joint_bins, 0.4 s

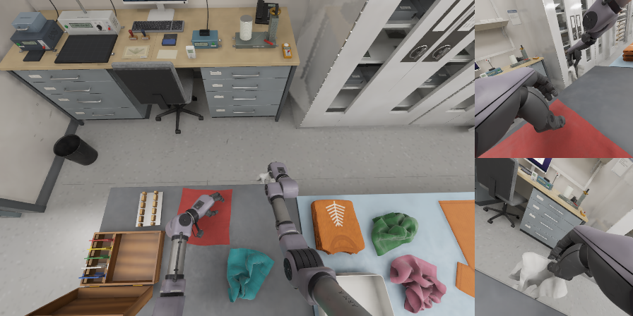R joints 13 -6 52 -2 -17 3, 550 -189 847, 18 10 -98, 98 -1 18, 0, tips 15 42 123, 21 55 125, 5 53 125, -12 43 56, -28 40 51. L joints -13 -4 92 54 -48 -51, 374 83 890, 8 -47 -88, -86 42 -30, 43, tips 15 -18 124, 23 -76 125, 5 -76 125, -11 -40 66, -27 -37 59. Torso joints 687. Base. Camera 220 -2 1777, 41 -1 -91, -3 -100 0

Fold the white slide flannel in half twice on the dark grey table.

125 136 133 152 126 110 0 128 128 128 128 128 128 128 128 128 128 128 128 128 128 128 128 128 128 128 128 128 114 128 128 128 128 128 128 128 128 128 128 128 128 128 128 128 128 128 128 128
